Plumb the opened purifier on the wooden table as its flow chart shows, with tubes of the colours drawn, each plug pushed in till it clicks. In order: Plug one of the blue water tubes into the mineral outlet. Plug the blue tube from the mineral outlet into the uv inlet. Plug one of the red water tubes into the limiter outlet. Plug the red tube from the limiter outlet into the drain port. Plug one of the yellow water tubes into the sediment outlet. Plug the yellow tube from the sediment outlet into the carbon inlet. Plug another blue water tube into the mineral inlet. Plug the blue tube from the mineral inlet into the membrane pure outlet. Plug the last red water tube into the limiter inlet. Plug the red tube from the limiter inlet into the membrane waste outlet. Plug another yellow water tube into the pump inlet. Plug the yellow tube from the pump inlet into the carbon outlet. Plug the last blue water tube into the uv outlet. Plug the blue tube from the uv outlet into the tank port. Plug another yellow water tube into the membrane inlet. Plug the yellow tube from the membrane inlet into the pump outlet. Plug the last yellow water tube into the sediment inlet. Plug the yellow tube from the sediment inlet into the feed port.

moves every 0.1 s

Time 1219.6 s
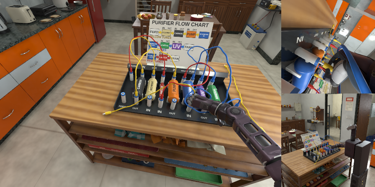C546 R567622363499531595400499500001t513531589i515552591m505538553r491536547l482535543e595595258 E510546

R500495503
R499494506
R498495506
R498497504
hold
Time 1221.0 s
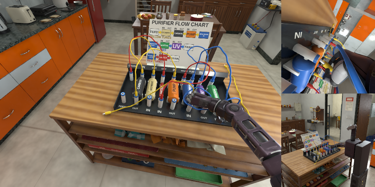C546 R566621366499531595400499499001t514531589i515551591m505538553r491536547l482535543e594595261 E510546

R499503500
R499502500
R499502501
R498502502
hold
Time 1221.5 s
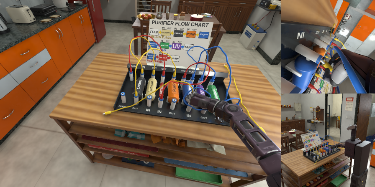C546 R566623367499531595400499499001t515531589i515551591m505538553r491536547l482535543e592595261 E510546

R498501499
R499501497500500501500
R499500496
R499500495500500501500
R499501494500500502500
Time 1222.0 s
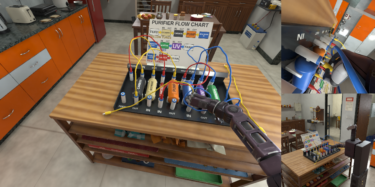C546 R566623366499531595400498499001t514531589i515551591m505538553r491536547l482535543e593596260 E510546

R499501494e498507493
R499501494500500501500
R499501495
R500501496
hold
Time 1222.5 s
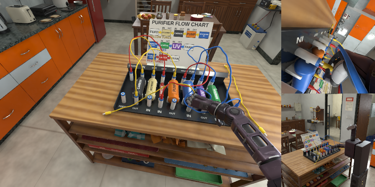C546 R566623364498530595400496499001t514531589i515551591m505538553r491536547l482535543e593598258 E510546

hold
hold
R499503498
R499505498
R500507497
